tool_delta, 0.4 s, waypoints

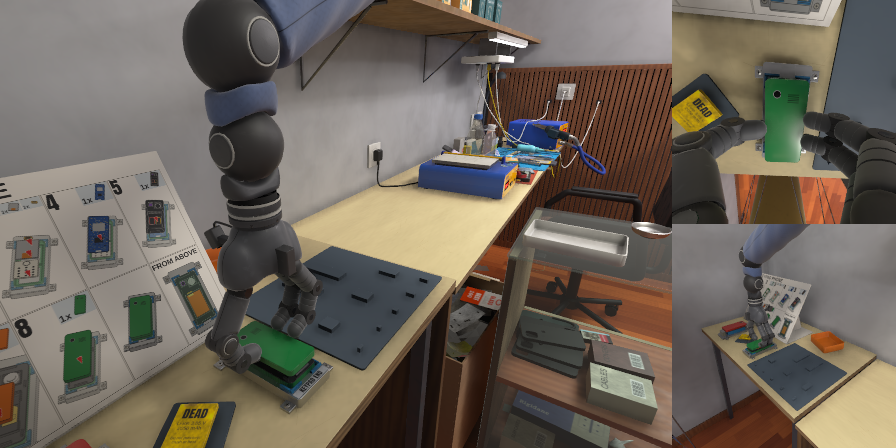R -93 328 401, 1 100 2, 56 -2 83, 41, tips 0 -32 159, 15 32 160, -15 32 160. Camera 1150, -1 37 93, 100 2 0

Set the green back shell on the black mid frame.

R501499507501500502485t500503499i500498500m500498500
